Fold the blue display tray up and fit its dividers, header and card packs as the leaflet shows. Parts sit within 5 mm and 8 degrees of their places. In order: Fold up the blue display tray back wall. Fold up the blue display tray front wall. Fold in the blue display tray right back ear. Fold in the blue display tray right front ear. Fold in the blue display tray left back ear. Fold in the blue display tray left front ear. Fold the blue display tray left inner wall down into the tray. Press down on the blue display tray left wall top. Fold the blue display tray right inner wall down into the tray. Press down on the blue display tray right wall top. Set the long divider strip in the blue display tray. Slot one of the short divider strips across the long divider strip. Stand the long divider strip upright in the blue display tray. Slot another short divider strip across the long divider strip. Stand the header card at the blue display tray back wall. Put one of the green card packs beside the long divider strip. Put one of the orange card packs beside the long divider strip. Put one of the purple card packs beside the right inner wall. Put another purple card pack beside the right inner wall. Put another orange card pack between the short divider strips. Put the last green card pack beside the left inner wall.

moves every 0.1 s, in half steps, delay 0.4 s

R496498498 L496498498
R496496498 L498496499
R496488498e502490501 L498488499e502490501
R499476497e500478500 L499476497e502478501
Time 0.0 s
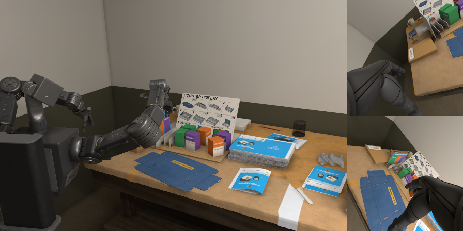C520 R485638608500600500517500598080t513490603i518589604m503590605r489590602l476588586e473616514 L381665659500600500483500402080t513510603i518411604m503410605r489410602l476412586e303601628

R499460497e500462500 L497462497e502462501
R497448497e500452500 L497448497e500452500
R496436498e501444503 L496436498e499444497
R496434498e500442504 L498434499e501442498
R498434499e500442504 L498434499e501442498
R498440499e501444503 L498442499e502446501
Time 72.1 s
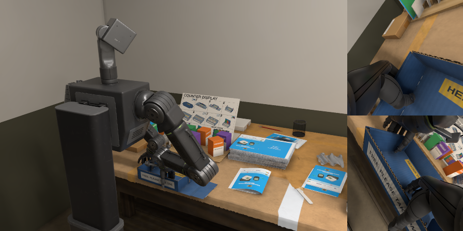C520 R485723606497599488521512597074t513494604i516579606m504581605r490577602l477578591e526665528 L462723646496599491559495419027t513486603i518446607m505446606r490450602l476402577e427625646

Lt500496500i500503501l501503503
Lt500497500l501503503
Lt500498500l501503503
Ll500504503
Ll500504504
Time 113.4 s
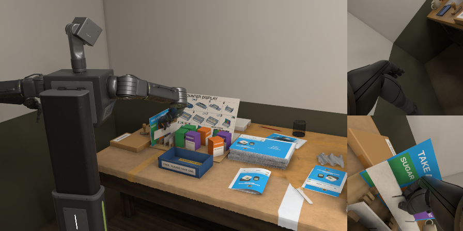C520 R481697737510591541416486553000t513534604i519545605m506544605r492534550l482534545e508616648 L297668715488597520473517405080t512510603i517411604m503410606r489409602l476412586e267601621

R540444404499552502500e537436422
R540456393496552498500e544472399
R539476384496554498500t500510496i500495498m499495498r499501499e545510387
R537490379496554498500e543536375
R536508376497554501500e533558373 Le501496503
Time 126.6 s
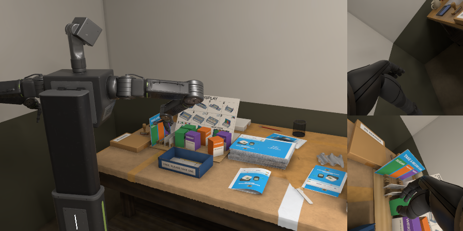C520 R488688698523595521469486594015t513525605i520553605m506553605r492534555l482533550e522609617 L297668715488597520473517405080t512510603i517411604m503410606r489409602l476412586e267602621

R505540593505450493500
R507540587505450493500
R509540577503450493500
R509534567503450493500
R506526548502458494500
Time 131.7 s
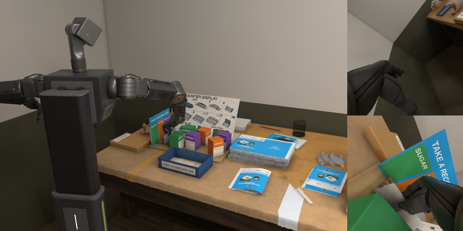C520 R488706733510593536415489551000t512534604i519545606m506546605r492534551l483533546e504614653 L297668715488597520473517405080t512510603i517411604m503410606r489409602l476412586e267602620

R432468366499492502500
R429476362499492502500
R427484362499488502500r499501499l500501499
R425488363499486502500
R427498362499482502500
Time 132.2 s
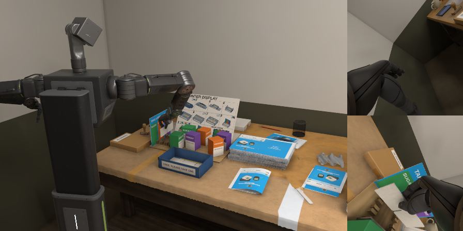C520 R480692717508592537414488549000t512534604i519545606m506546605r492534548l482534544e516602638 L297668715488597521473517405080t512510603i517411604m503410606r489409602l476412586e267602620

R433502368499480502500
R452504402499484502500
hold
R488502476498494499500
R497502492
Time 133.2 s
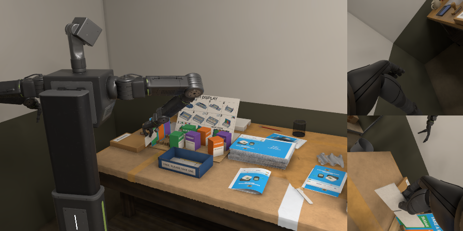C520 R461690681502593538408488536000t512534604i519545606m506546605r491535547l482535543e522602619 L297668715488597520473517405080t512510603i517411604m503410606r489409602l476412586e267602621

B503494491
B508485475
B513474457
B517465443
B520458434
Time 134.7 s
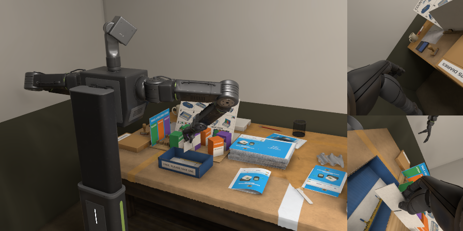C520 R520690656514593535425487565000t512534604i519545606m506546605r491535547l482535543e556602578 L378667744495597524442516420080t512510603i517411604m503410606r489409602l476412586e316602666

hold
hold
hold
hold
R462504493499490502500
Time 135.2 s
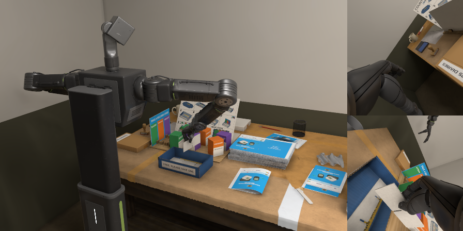C520 R519690657515593534425488565000t512534604i519545605m505546605r491536547l482535543e556602579 L376668745496597523442517420080t512510603i517411604m503410606r489409602l476412586e315602666

R427514487497480501500
R399536482497474503500
R394550484497474503500
R421544487
R454526492499490502500
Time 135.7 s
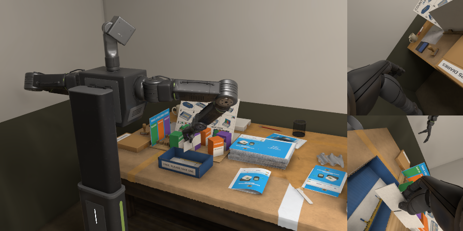C520 R516690657514593535424488563000t512534604i519545605m505546605r491536547l482535543e556603580 L376668745496597523442517420080t512510603i517411604m503410606r489409602l476412586e315602666

hold
hold
R499500497
hold
Lm500501500
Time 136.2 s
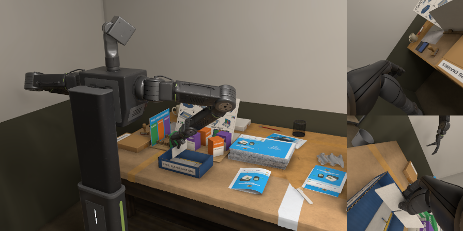C520 R500697654508594534416488553000t512534604i519545605m505546605r491536547l482535543e555611587 L376668745496597523442517420080t512510603i517411604m503410606r489409602l476412586e315602666

Li499499500m500515499r500507501l500501501
Li497499500m500539488r500530497l501516506
Li496500500m501548469r501553476l505543499
Lm502534462r502547456l506553476
Lm502515473r501525460l504536458
Lm501504489r501505479l501512467
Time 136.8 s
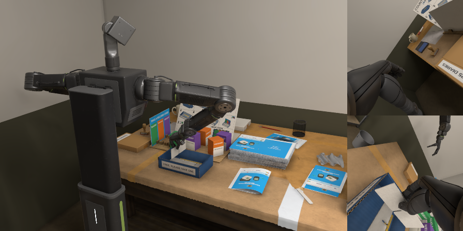C520 R500698654508594534416488553000t512534604i519545605m505546605r491536547l482535543e555611587 L376668745496597523442517420078t512510603i516411604m503428604r489420603l476416588e315602666

Lm500502494r500500493l500499485
Lr500499497
R509480493 Lr500499497l500499497
R524448484 Lm500500499
R533434477e505428461
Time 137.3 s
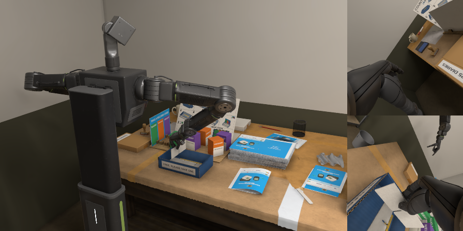C520 R500698654508594534416488553000t512534604i519545605m505546605r491536547l482535543e555611587 L376668745496597523442517420060t512510603i513411604m505463566r491467559l482468553e315602666

R534442475e500442452
R533462477e495468450
R533476479e492486447
R532480481e490496442
R530482480e489500443
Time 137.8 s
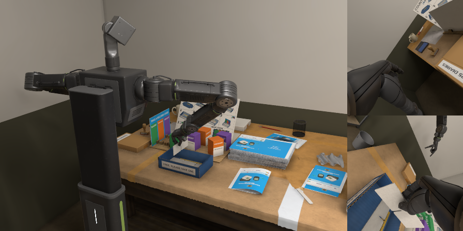C520 R504690652508594534416488553000t512534604i519545605m505546605r491536547l482535543e556602582 L376668745496597523442517420060t512510603i513411604m505464563r491466556l482467550e315602666

R535480478e484504435
R557480461500498500500e467514402
R577478450
R564484455
hold
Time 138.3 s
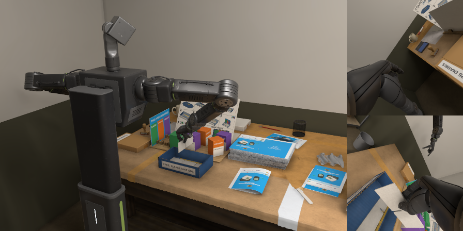C520 R511686648508594534416488553000t512534604i519545605m505546605r491536547l482535543e554601571 L376668745496597523442517420060t512510603i513411604m505464563r491466556l482467550e315602666

R514496488t500510497i499494497
hold
hold
hold
B498496500
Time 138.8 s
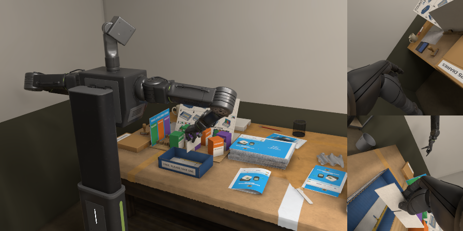C520 R521683641508594534416488552000t512534604i519545605m505546605r491536547l482535543e548603556 L376667744495597523442517420060t512510603i513411604m505464563r491466556l482467550e315602666

B494487500
B488475499
Rt501511496i499496498 B481463499
B476453499
B473446499
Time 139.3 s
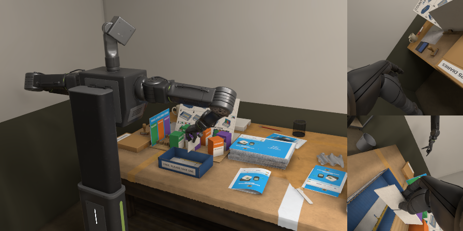C520 R522683640508594534416489552000t512534605i519544605m505546605r491536547l482535543e549603553 L377668744496597523442516420060t512510603i513411604m505464563r491466556l482467550e317602664

B471443499
B471442499
B473445499
B476451499
B480460499
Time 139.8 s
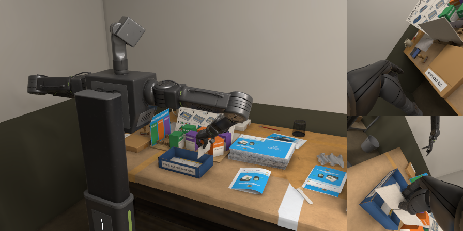C520 R538683616508594534416488553000t512534604i519545605m505546605r491536547l482535543e564603530 L393667720496597524442517420060t512510603i513411604m505464563r491466556l482467550e331602642

B485471499
B492484500
hold
hold
hold
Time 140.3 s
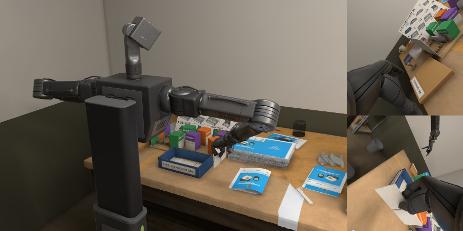C520 R552683593508594534416488553000t512534604i519545605m505546605r491536547l482535543e578603508 L408667698495597524442517420060t512510603i513411604m505464563r491466556l482467550e346602621

hold
hold
hold
hold
hold
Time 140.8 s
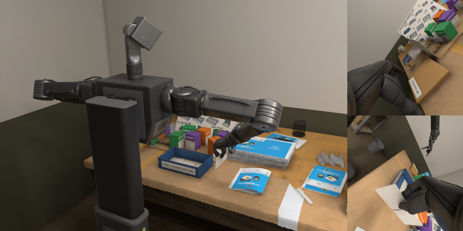C520 R552683594508594534416488553000t512534604i519545605m505546605r491536547l482535543e578603507 L407668698496597523442516420060t512510603i513411604m505464563r491466556l482467550e346602619

hold
L538492486498500499500t500495501i499509499
L581486471t500491500
L619496458496500498500t500491498i499508497
L634514454496498500500t500494496i500503497
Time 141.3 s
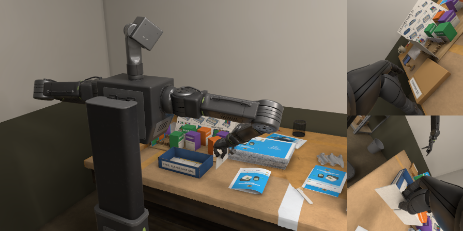C520 R552683593508594534416488553000t512534604i519545605m505546605r491536547l482535543e578603507 L408668697496597523442517420060t512510603i513411604m505464563r491466556l482467550e346602619

L638532453494498500500t500495500i500504500
L638540453t501490502i501510500m500500498r500500498l501500499
L637546453494500498500t499500499i500499499m501500500r501500500l501500500
L637548453495500496500t499502497r500500501
L637552451494500498500i500494499m500500501r500500501
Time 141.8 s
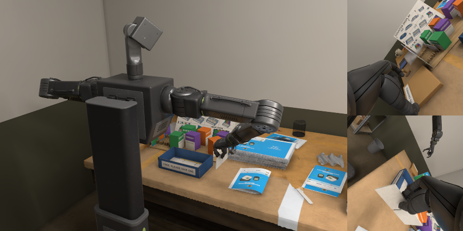C520 R552683593508594534416488553000t512534604i519545605m505546605r491536547l482535543e578603507 L428669691495598521443514419043t512499602i512423602m505464563r491466556l482467550e352602633

L637554451493500497500t500502499
L637554453488498497500
L636554454484498496500e648544570
L634556454484498496500e648544555
L634556454484498496500e648546540
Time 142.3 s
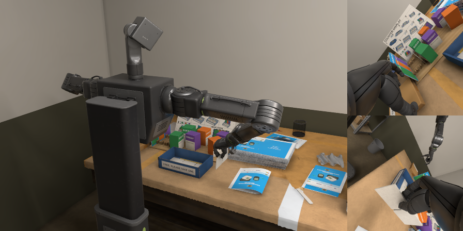C520 R552683593508594534416488553000t512534604i519545605m505546605r491536547l482535543e578603507 L455679682496598517443512419043t512499600i513422601m505464563r492466556l482467550e375605659

Rt502510496i500496499m500494497 L635556452489498495500e648552524
L633556451491498496500e645554510
L633556451493500497500e642556496
L633556451493500497500e639554484
L632556453493500497500e634552473
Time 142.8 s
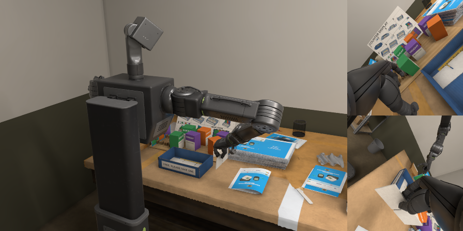C520 R552683593508594534416488553000t512534604i520545605m505546605r491536547l482535543e578603507 L483691673498600507445505417043t512499601i513422601m505464563r492466556l482467550e405614670

L625556454493498497500
L589558468
L549560481497500497500
L516564494
L500566500
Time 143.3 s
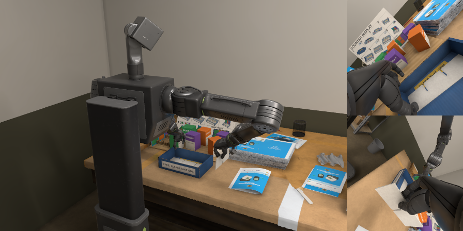C520 R553683593508594534416488553000t513534604i520545605m506545605r491536547l482535543e578603507 L510702664499600501445500416043t512499601i513422601m505464563r492466556l482467550e433624667

L495568502e514536478
L496564500
L496546500
hold
hold
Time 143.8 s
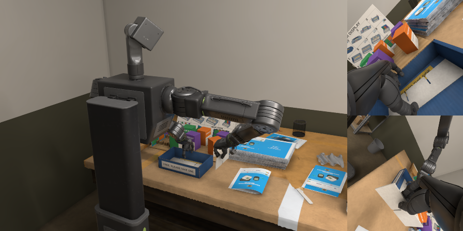C520 R552683593508594534416488553000t513534604i520545605m506545605r491536547l482535543e578603507 L516715661500600500445500416043t512499601i513422601m505464563r492466556l482467550e440633661

L497502501
hold
hold
hold
hold
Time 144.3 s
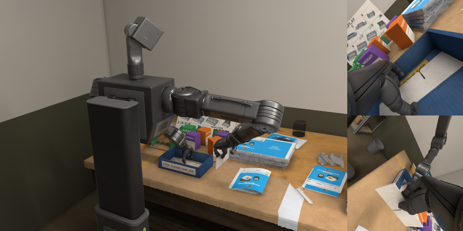C520 R553683593508594534416488553000t513534604i520545605m506545605r491536547l482535543e578603507 L516721661500600500445500416043t512499601i513422601m505464563r492466556l482467550e441636659

hold
L496506498
L496514498
L496522498
L498524499
L498518499
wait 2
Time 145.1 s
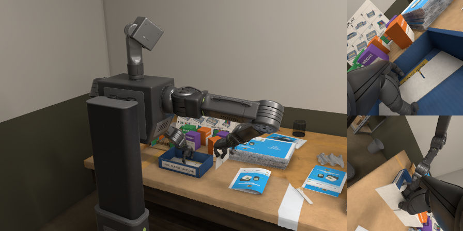C520 R553683593508594534416488553000t513534604i520545605m506545605r491536547l482535543e578603507 L516722661500600500445500416043t512499601i513422601m505464563r492466556l482467550e442637659

hold
Lt501500499
hold
hold
L498500499
hold
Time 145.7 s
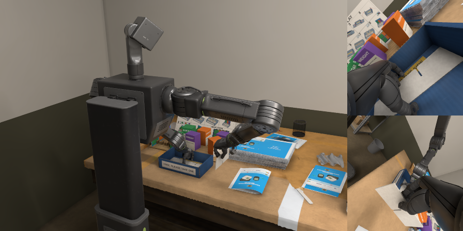C520 R553683593508594534416488553000t513534604i520545605m506545605r491536547l482535543e578603507 L516725661500600500445500416043t513499600i513422601m505464563r492466556l482467550e442639658

hold
L496502498t500498498i500503497
Lt500495494i500505494
L498504499
Lt500496495i500504494
L498502499t500496496i500504496
Lt500496497i500504497
Lt500494498i500504499
Li500504499
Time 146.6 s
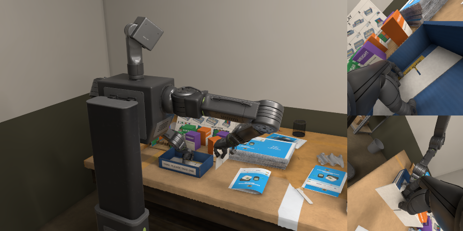C520 R553683593508594534416488553000t513534604i520545605m506545605r491536547l482535543e578603507 L516726661500600500445500416035t513494594i513428594m505464563r492466556l482467550e442639657

Lt501495500i501505500
Lt501496500i501505500
Li501505500
Lt500498500i500505500
Lt500498500i500505500
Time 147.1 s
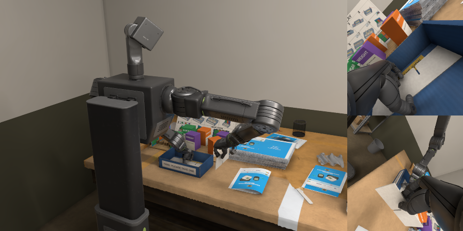C520 R553683593508594534416488553000t513534604i520545605m506545605r491536547l482535543e578603507 L516726661500600500445500416025t513487591i513435591m505464563r492466556l482467550e442640657

Rt501509497i498495498 Lt500498500i500505500
Lt500497500i500505500
Lt501496500i501505500
Lt501496500i501505500
Lt501496500i501505500
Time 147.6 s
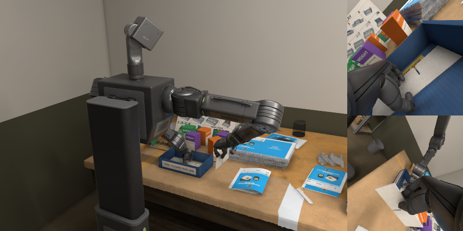C520 R553683593508594534416488553000t513534604i520545605m506545605r491536547l482535543e578603507 L516726661500600500445500416016t514482591i514443591m505464563r492466556l482467550e442640657

Lt500496500i500505500
Lt500496500i500505500
Lt500496500i500505500
Lt500496500i501505500
Lt500496500i501505500
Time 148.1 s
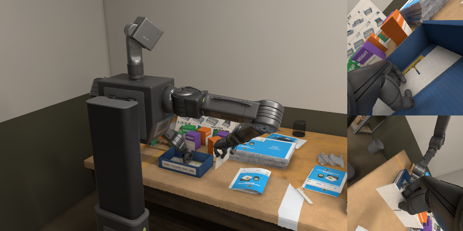C520 R553683593508594534416488553000t513534604i520545605m506545605r491536547l482535543e578603507 L516726661500600500445500416007t515477591i515450592m505464563r492466556l482467550e442640657

Lt500496500
Li500500499
L497494501t500504500i499489500
L497486501t499510501i498483500
L498484499t499515500i498482500
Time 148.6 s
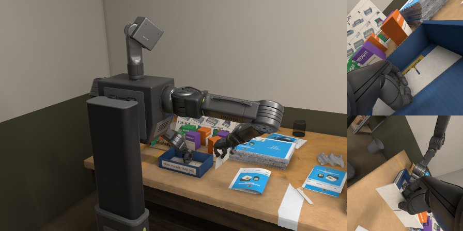C520 R553683593508594534416488553000t513534604i520545605m506545605r491536547l482535543e578603507 L516726661500600500445500416000t515471591i516457592m505464562r492466556l482467550e442640657

Lt497516500i497482500
Lt499516504i498484505
L498496499t499512505
Lt500507503i500494504
Lt500503501
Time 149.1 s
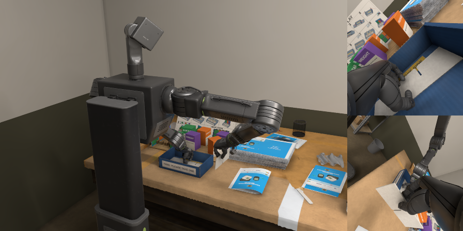C520 R553683593508594534416488553000t513534604i520545605m506545605r491536547l482535543e578603507 L516725661500600500445500416021t513484591i514437592m505464563r492466556l482467550e442639658

Lt500501501
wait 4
L497502501
L498504504
L499510502
L499514502
L498512499
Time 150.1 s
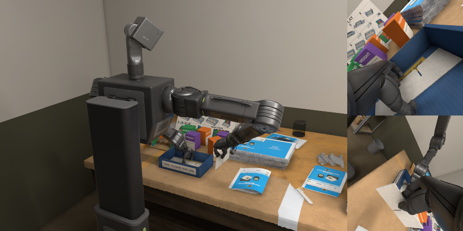C520 R553683593508594534416488553000t513534604i520545605m506545605r491536547l482535543e578603507 L516724661500600500445500416039t513496597i513425597m505464563r492466556l482467550e442639658

hold
hold
hold
L496506498t500495495i500505494
L495510496t500495494e508502497
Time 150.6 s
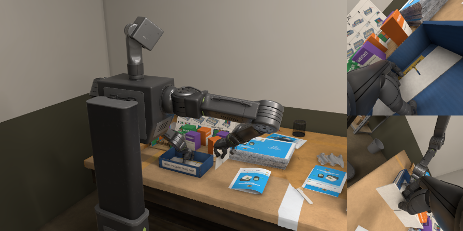C520 R553683593508594534416488553000t513534604i520545605m506545605r491536547l482535543e578603507 L517726661500600500445500416039t512496597i513425597m505464563r492466556l482467550e442640657

L493510495t500495495i500505495
L494506493t500496498i500504499
Lt500498500i500503500
Lt500496500i500506500m500500498r500500498l500500498
Lm500500497
Lr500500497l500500498
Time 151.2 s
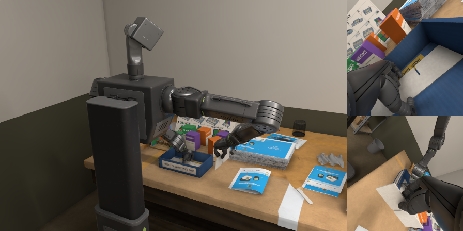C520 R553683593508594534416488553000t513534604i520545605m506545605r491536547l482535543e578603507 L516727661500600500445500416032t513491591i513429591m505464563r492466556l482467550e443640657

Lt500496500m500500497l500500498
Li501508499m500500497r500500498
hold
Lm500500497r500500498l501499498
hold
